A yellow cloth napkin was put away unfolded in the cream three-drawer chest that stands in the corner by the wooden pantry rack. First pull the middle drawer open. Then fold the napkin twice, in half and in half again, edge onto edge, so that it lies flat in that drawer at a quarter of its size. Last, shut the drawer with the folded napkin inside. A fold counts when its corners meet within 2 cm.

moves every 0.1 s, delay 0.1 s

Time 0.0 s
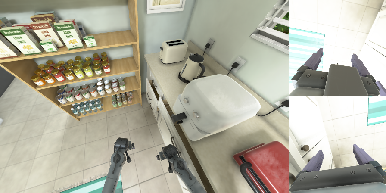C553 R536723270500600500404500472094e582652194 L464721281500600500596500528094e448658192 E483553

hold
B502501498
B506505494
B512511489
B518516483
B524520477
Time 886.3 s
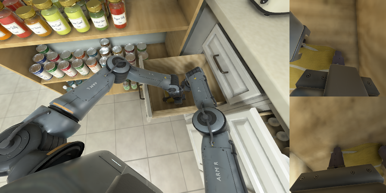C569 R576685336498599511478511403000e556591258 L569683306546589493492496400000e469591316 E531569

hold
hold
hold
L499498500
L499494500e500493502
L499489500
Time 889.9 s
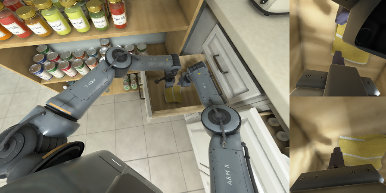C569 R568677344490597520498520402000e559584259 L543680338511599498511497401000e472581316 E531569

R498504500 L502504499
R497505500500500501500 L503507499
R495506500 L502509499
R496506500500500501500 L503510499500500499500
R496507501500499501500 L504510499
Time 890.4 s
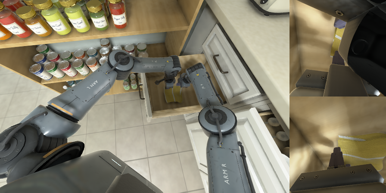C569 R566680344488597520498520402000e558587259 L545684338512599498511497401000e474584315 E531569

R497508500500500501500 L503507500500500499500
R498508500 L502505499
R499508501
R499508500
R501507499
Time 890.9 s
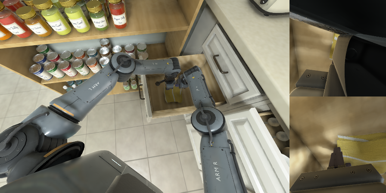C569 R565684344487597520498520402000e554591258 L546685338513599498511497401000e475585314 E531569

R502505499e500503499
R503504499500500499500e502500500
R505504498499500498500e503499500
R506504497499500498500
R507504496499500498500
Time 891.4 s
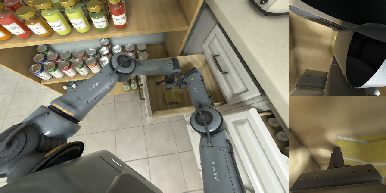C569 R567685344489597520498520402000e555591258 L546685337513599498511497401000e475585314 E531569

R506504496
R504504497
R503504497500500499500
hold
hold
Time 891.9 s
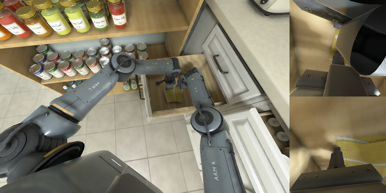C569 R568685344491598520499520402000e555591258 L546685338513599498511497401000e475585314 E531569

R502504496
R503504496499501499500
R504504495
R504504494499500499500
R505504494499500499500
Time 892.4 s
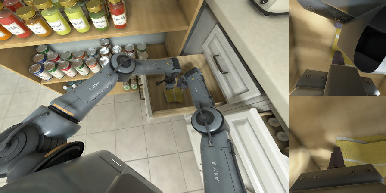C569 R569685343492598519499519402000e555590258 L546685338513599498511497401000e475585314 E531569

hold
R503504496499500499500
hold
hold
hold
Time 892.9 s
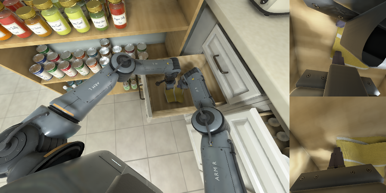C569 R570685343492598518499518402000e555591258 L546685338513599498511497401000e475585314 E531569

L498500499
L498497499
L499492499
L499488500
R500503498 L498488500e498488505
R500502498 L498488501500502500500e498488504
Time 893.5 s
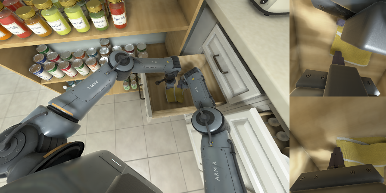C569 R570685343493598518499518402000e555591258 L545681338513599498511497401000e473581315 E531569

R500498498 L497490503501506500500
R500493498500499500500 L496491505501509501500
R500489499500498500500 L494493506501511501500
R500488500500497500540 L495493507502511501540
R499491499500496500540 L495494507502510501540
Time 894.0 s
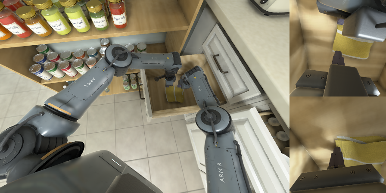C569 R570682342492598518501518402000e559586259 L543676340511599498496499400000e472577317 E531569

R498493498500496500540 L497496505501509501540
R498496497500495500540 L497497504501508500540
R498498497499494500540 L498497504501507500540
R498498498499494500528 L498497504501507501540
R497498498500494500500 L498498503501507501528
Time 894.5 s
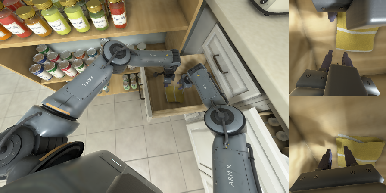C569 R569679341491598516510517402053e561582258 L541674343510599499480501402049e472575317 E531569

R499498497500494500500 L498498504501506500500
R498498498500495500500 L499498503501506500500
R498498499500496500500 L498498503501505501500
R499499499500497500500e499503500 L499498502501504501500
L500499501
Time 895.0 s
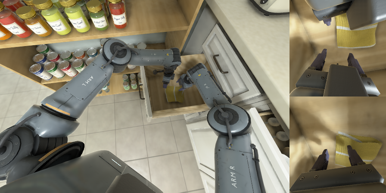C569 R568678340489598516520517404060e563581258 L541673345509600500468503405070e472573317 E531569

hold
hold
R503500500499500499500 L501500498499503499460
R507499500499500497500 L503501496498507498460
R510499500500501496500 L505501494497511498460
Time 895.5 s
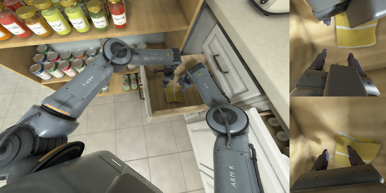C569 R569678340491598515521516404060e561582259 L541673344510600499465502406070e472573317 E531569

R514499499500502496500 L507501492496514498500
R516499499500502495500 L508501491496515497460
R516499500500501494500 L507501490496516497460
R515499500500501495500 L506501491496516497463
R514499500500502495500 L507501491496515496500
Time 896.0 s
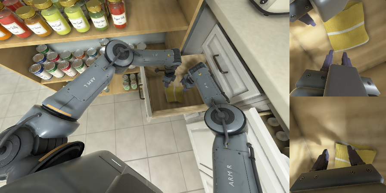C569 R577677340500599515520514403060e561582259 L544673340513599488440498420023e475574315 E531569

R514501500500502495500 L507502491497515496500
R511503500500502496500 L507503491497516496500
R510504500500502497500 L506504492497515495500
R509504500500502497500 L506504492498515494500
R509505501501502497500 L506504492498515494500
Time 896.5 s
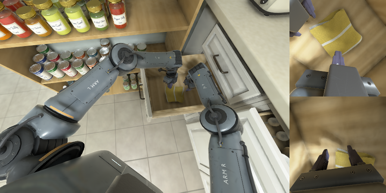C569 R583678340508599514517513402060e558585259 L548675335516596478419500441000e477575314 E531569

R509505500501502497500 L507504492497515494500
R510504499500501497500 L507504491497515495500
R509503500500501497500e491513499 L506503492498514495500
R505503500e492512499 L504502495499511495500
R503503499500501499500 L502502496499508497500
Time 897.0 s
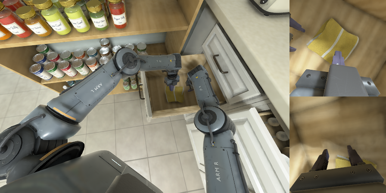C569 R588680340514598515515513402060e555590259 L552677330518593469406507465000e480578312 E531569

L501501498499504499500
hold
hold
L500500500
hold
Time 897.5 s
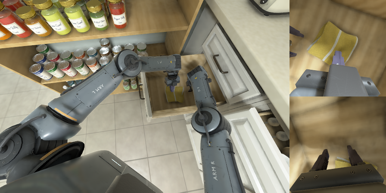C569 R589681339514598515514513402060e555591258 L552677330518593467405508470000e481578311 E531569

hold
R499500501500500500460 L499500501500498501518
R497499501501500501460 L498499503501495502500
R495498502500500502460 L496497506502490503500
R495497502500500502500 L494496508502486505500
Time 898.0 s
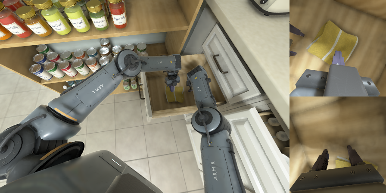C569 R588681340513598515514514402054e555590258 L552677330518593469406507465002e479577312 E531569

R492497502500500502460 L493496509502485506500e495492504
R491496502500500503467 L493496509503484506500
R491496501500500503500 L493496508503483506500
R491496501501500503500 L493496508503483506500
R493497501501500503500 L495497508501484505500
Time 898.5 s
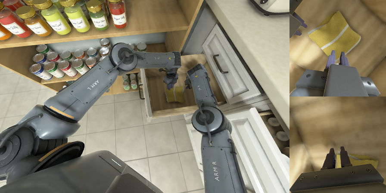C569 R583679341509598515513514402014e556588259 L548674335516597479421500438018e476574314 E531569

R494498501500500503500 L496498506500484504500
R494500501500501502500 L497500504498483503500
R494501501500502502500 L498501502496483502500
R496502500500502502500 L500502501495483501500
R497502500 L501503501495483500500
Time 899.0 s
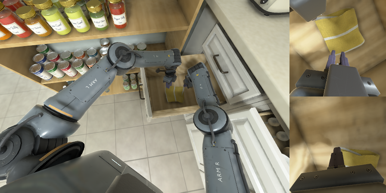C569 R580678341504599516511516402000e555588259 L546674338516597481445493417018e475577315 E531569

R498502501501502501500 L501503501495483500500
R496502502501502502500 L500502501495483500500
R496502501500502502500e503498500 L501502501495483500500
R496501501500502502500 L501502502495483500500
R498501501501502501500 L501502502495483500500
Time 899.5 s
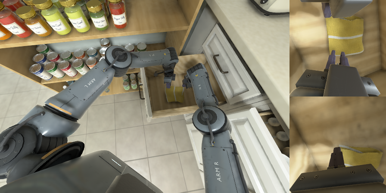C569 R578679342502599517506517402000e556588259 L547675339524595478479483404018e471581317 E531569

R497502501501502501500e503498500 L501502501495483500500
R496503500500502502500e501500499 L500503501495483500500
R496502501500502502500e499501500 L500502502495483500500
R496502501500502502500e498502500 L500502502495483500500
R496502501500502502500e498503500 L501502501495484501500
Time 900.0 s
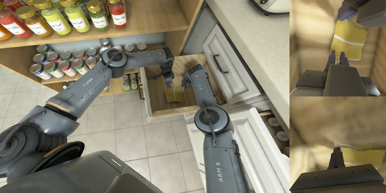C569 R577680342500598517503517402000e556588259 L547677339530593478508474404018e465585319 E531569

R496502501e498502500 L501502501495484500500
R497501501501502501500e499502500 L501502502495485500500
R497501501e499501501 L500502502497489500500
L501501501498493500500
hold
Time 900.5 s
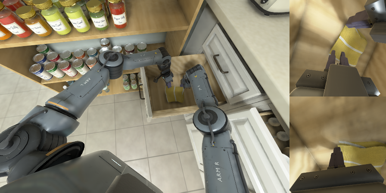C569 R575681343498598518499518402000e556589259 L547678340535591479534467412018e462588320 E531569

L500500500500499500500
hold
hold
R499502500500500501500 L500503499
R499505500 L500507499
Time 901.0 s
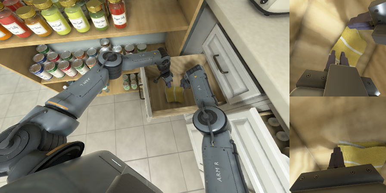C569 R575681343498598518499518402000e555589259 L547678340535591479534467412018e462589320 E531569

R499507499 L500510500
R499508498e499505499 L500512500
R499508499e500504499 L500512500
R499507500499500500500e500503498 L501510500
R499504500e499502499 L501506500
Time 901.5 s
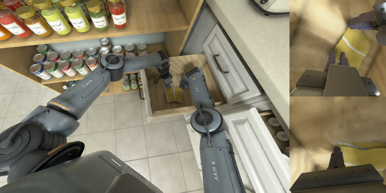C569 R574685342497598518499518402000e555591258 L547683340536591479534467412018e464592318 E531569

Re499503499 L502505499
L504505499
R499504498 L507505498
L508505497
L508505497
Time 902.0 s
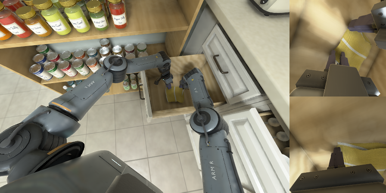C569 R574685343497598517499517402000e554592258 L550683340535591480534467412018e468592316 E531569

L507505497
L506505497
hold
hold
hold
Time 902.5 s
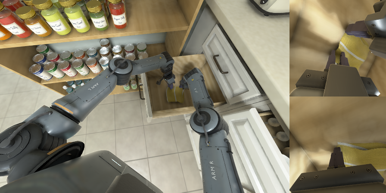C569 R575685343498598517499517402000e554592258 L553683340535591480534467412018e472592314 E531569

hold
R498504498501500501500 L500505497503499502500
L500506497508498504500
R498504498501500501500 L500507497512497506500
R498504498 L499507497514496508500
R499504498502500500500 L499506497514496509500e509494496
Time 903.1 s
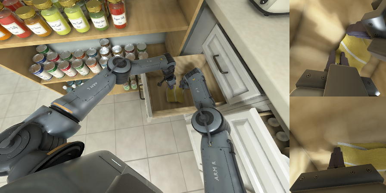C569 R574685343497598519498519402000e556591258 L553684340527596497541486410018e471590314 E531569

L499505497514496508500
L499504498512497506500
R500504498501500500500 L499504498508498505500
R503504498501500499500 L499505498504499503500
R506504498500500498500 L499505498
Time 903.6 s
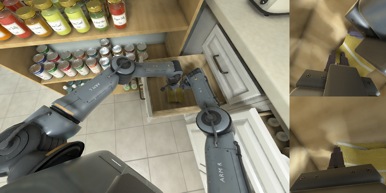C569 R575685343497598522499521402000e559589257 L554685340517597515545506411018e476588312 E531569

R507504499500500498500
R505504498500500498500
R504504497
R502504497
hold
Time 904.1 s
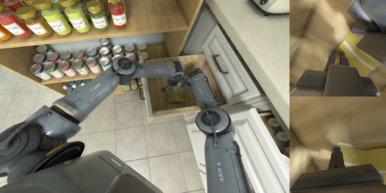C569 R578685343500598522499522402000e558590257 L554685340518597515545506411018e476588312 E531569

hold
hold
R502504497
R503504497500501498500
R504504498
R506504498500500498500
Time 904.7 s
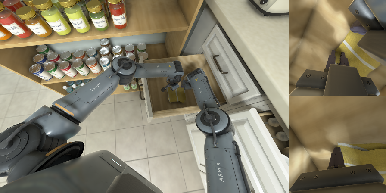C569 R578685343501598522499522402000e558590258 L554685340518597515545506411018e476588312 E531569

R505504498500500498500
R505504498
hold
R503504497500500498500
hold
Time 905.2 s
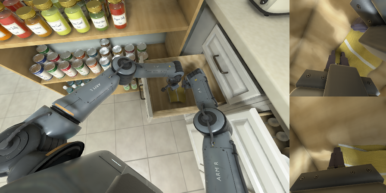C569 R579685344502597522499522402000e557591258 L554685340518597516545506411018e476588312 E531569

hold
L497503498
L497500498
L498495498
L499489498
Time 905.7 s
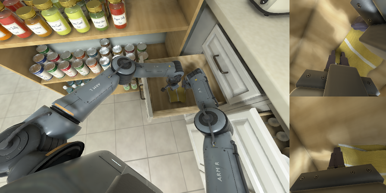C569 R580685344503597522500522403000e558591258 L553684340517597516545506411018e475588313 E531569

R501502498 L499486499500501500500
R501500498 L497487498498502501482
R501495498 L493489496496505502500
R500490498 L491490493494508502500
R500486496499500500500 L489493492493511502500
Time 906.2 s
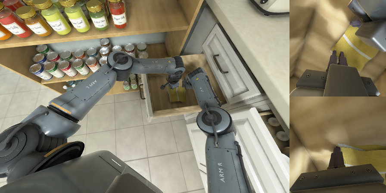C569 R580683343504597522500522402000e560587258 L551677338516598509538502408000e472584316 E531569

R502485491497501499540 L486496490493512502500
R506489481494502496500e512487498 L487499488495511502500
R509495472491502494500e509493498 L488501487497511501500
R510500466489502494500e508495499 L489503486499510501500
R511500466489503494500 L490504488501509500500
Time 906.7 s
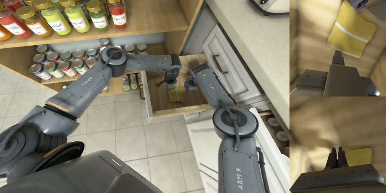C569 R584678329513599507497508400030e568580256 L543677331514599499516496401000e466582319 E531569

R509500474491502495500 L493503491501507500500
R505500484494501497500 L495502494500504500500
R502501492497501498500
hold
hold
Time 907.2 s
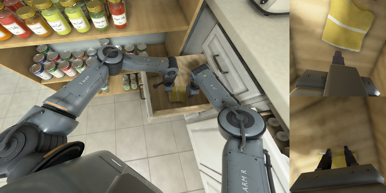C569 R586678323517598500495500400040e569579256 L541677329514599498511497401000e463582320 E531569

hold
R499500502500497500516
R498500504500494500500
R497500507501489499500e500502501
R496500509501485498500e500501500
R496500509501483498500e500500501
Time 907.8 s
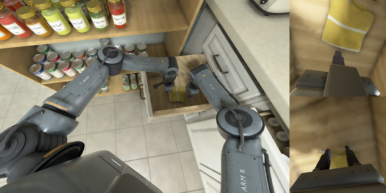C569 R585678325518598502508501400056e568579256 L541677329514599498511497401000e464583320 E531569

R494499511501482498500e500502499
R495499511501482498500
R495500511501482498500
R495499511501482498500
R495499511501482498500
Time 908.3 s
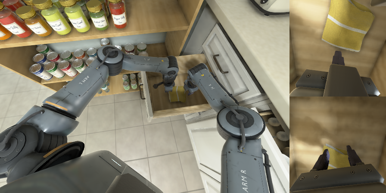C569 R583678331520597511542501409056e568579257 L541677329514599498511497401000e463582320 E531569

R495499511501482498500
R494500511501482499500
R495500511501482498500
R496500510501483498500
R496503509501487499500e499507499
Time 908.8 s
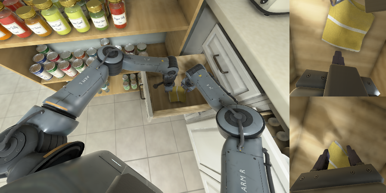C569 R580678338518596520573500431056e567577257 L541677329514599498511497401000e464582320 E531569

R496507506501491499500
R498508503
R499506501500498500500
R500504501
hold
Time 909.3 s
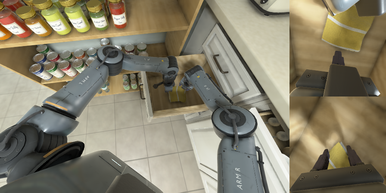C569 R579681340517596522579500438056e565581257 L541677329514599498511497401000e464582320 E531569

hold
hold
R501500500500501500504
R501500500500502500500
R500501501500503500500
R499502501500503500500
